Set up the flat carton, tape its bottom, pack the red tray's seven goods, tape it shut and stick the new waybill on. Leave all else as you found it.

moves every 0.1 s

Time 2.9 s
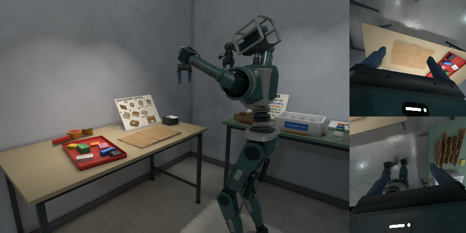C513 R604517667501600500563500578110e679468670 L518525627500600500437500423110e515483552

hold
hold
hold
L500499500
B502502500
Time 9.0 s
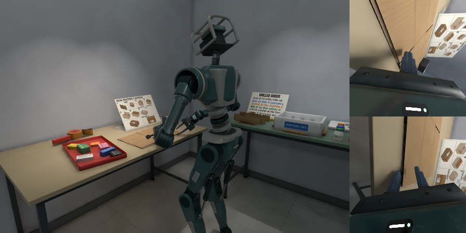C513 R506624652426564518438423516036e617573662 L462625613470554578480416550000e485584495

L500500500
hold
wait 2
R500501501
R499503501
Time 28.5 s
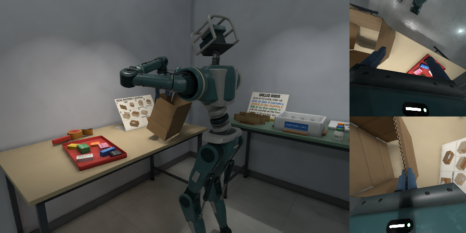C513 R489557670468588466412486546002e578533687 L480545583500600500455500411110e439511523

R520527529490497479500
R516524522492498484500
R511517514495499490500
R505509507498499495500
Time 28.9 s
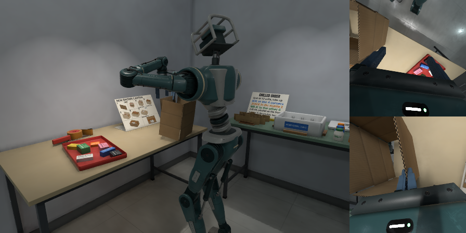C513 R496567679491588454411513543002e572533686 L480545584500600500455500411110e439511523

R502503502499500498500
R500500500
hold
B501500501
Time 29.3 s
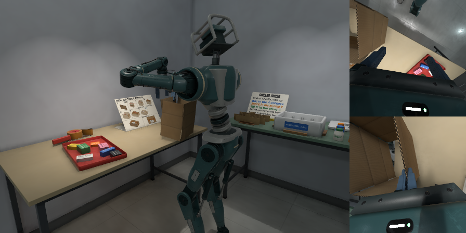C513 R496568680492588454411514543002e571533685 L480545583500600500455500411110e439511523

B505502509
B514506525
B525511542
B533515556
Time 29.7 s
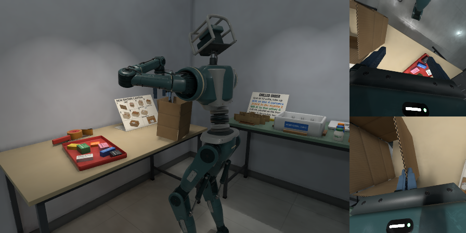C513 R483567677495588453408514537002e558533688 L473545580499600500461500408110e436511517

B538518564
B539519568
B538518566
B534516558
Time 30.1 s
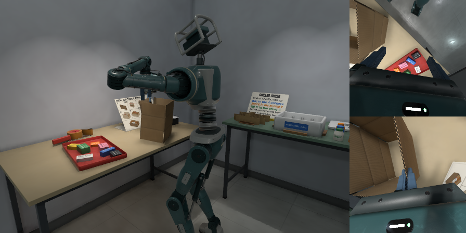C513 R444568663504588453403514518002e515533688 L453545566500600500480500402110e429511498

B526512545
B517508530
B507503513
hold
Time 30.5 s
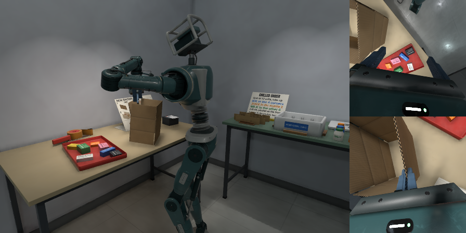C513 R425568654509588454401515508002e494533686 L444545558500600500490500401110e427511487

hold
hold
hold
hold
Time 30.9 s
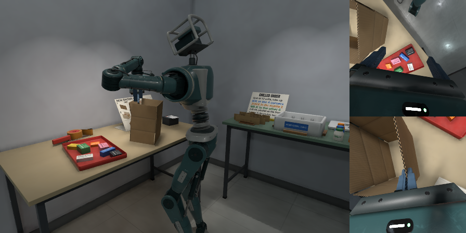C513 R426568654509588454401514509002e495533686 L445545558500600500489500401110e428511488

hold
hold
R501502500
R502504501
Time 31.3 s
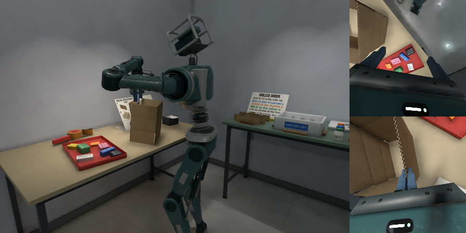C513 R426568654509588454401514509002e495534686 L445545558500600500489500401110e427511488

R502504501
R502504501
hold
hold
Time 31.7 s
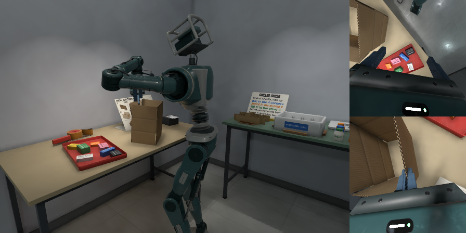C513 R427570655509588454401515509002e496534686 L445545558500600500489500401110e427511488

hold
R500500500
R500502500
R500505500
R500506500500501501500
R500506500
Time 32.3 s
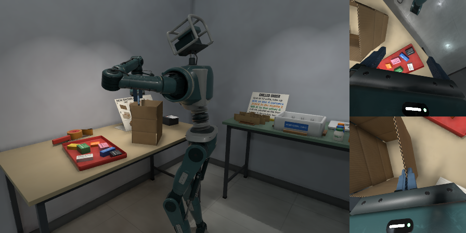C513 R427571655508588454401514509002e496535686 L445545558500600500489500401110e427511488

R500505500
R500505500
R500506500
R500500500
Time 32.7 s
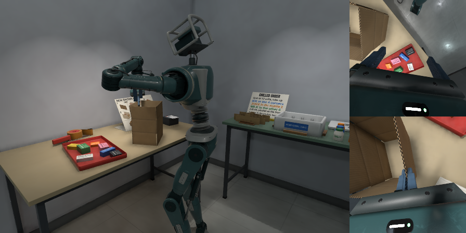C513 R427573655508589454401513510002e497536686 L445545558500600500489500401110e427511488

hold
hold
hold
hold
hold
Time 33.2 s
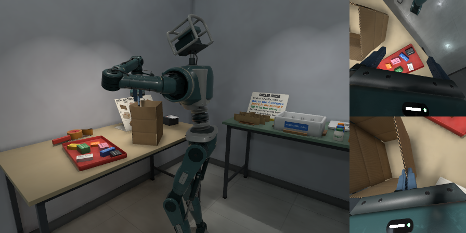C513 R427573655508589454401514510002e497536686 L445545558500600500489500401110e427511488

R501500500500500500522 L494502508500498500500e499494505
R501499500 L485504518500496500500e496492512
R500494503 L473507531499492499500e491495525
R498486506 L465509541499490499500e488500536
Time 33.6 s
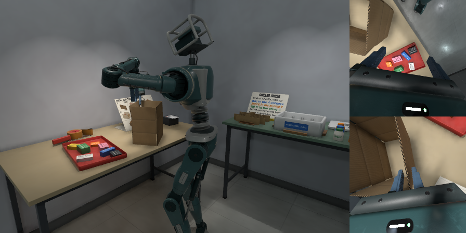C513 R427571655508589454401514510024e497535687 L437547568501600499498499400110e426509493

R496475510499500500500 L460512547500488500500e489501541
R491465512498499502475 L458512549500487500500
R479465511495499508500 L458512548501487501500
R465472507492499513500 L460512546501488501500
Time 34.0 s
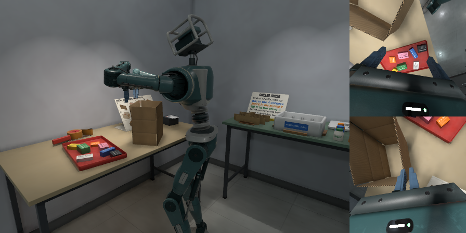C513 R421558660501586450401506508005e493530685 L420552589501600499516499401110e422510512

R452487505490500518500 L469510535501491502500
R446498504489501521500 L479507523501494502500
R455504502491501519500 L489503512
R468503501495501514500
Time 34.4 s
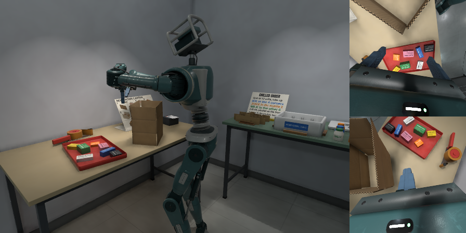C513 R401556662480576438402482509000e484528677 L412555598500600500523500403110e422511523

R484502501498501507500 L500500500
hold
hold
hold
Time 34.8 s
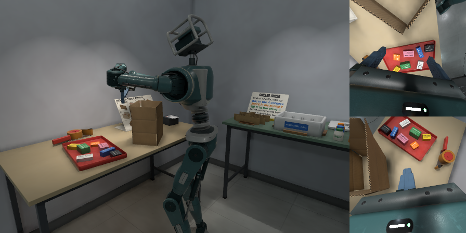C513 R399556662476574438403478510000e483528676 L412555597500600500523500403110e422511523

hold
hold
L501500500
L502499501
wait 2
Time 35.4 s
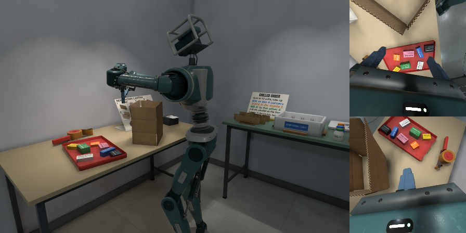C513 R399556662476575438403478510000e483528676 L413554598500600500523500403110e422511523

hold
B498501496
B493506484
R500500500 B486513467
B479519451
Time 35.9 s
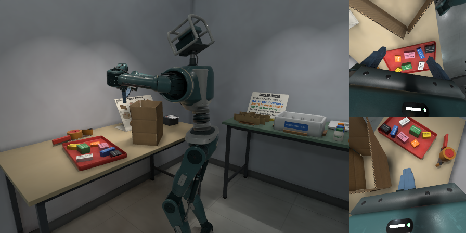C513 R405557665474575439404478515000e489528674 L416555600500600500519500402110e422511525

R501498499500500501500 B475523440
B472525434
R500500500 B472526433
B474524438
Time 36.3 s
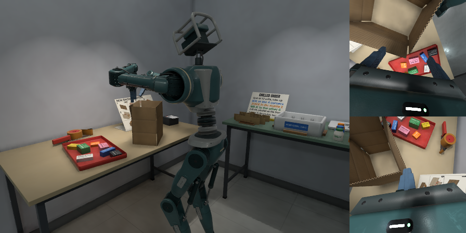C513 R432556673462574445408477533000e517528666 L431554607500600500500500400110e422511532

B479520448
B485514462
B492508479
hold
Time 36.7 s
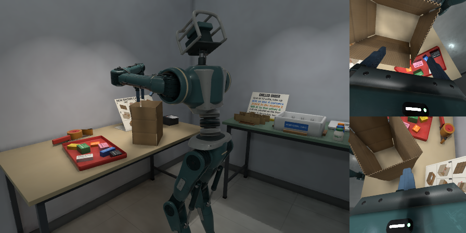C513 R450556675455574450413477544000e533528659 L441554609500600500488500401110e423511537

hold
hold
hold
hold
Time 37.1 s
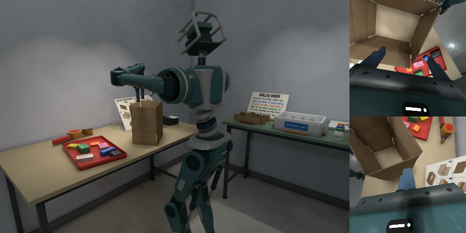C513 R449556675456574450413477543000e533528659 L440554610500600500488500401110e423511537

hold
hold
R500507500
R499515499
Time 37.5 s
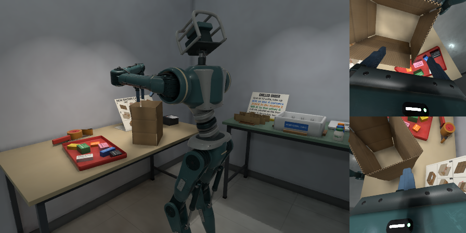C513 R449558675456574450413477543000e533529659 L441554610500600500488500401110e423511537

R499526499
R498531499
R499528499
R499520499
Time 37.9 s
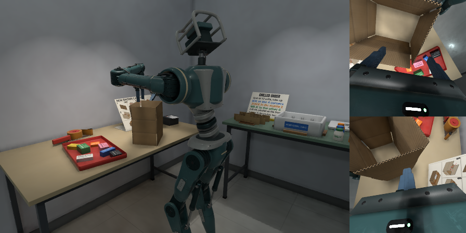C513 R449570674456574450413477543000e533535658 L440554610500600500488500401110e423511537

R500510500
hold
hold
hold
L499510499
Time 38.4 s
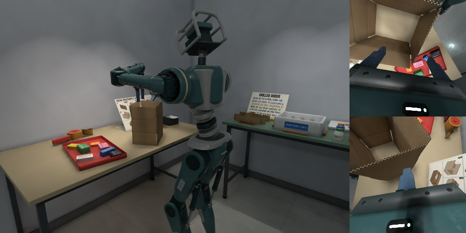C513 R449571674456574450413477543000e533536657 L441554610500600500488500401110e423511537

R499500499 L499521498
R499499497 L498534498
R498498493 L497539499
R498496487 L498529503
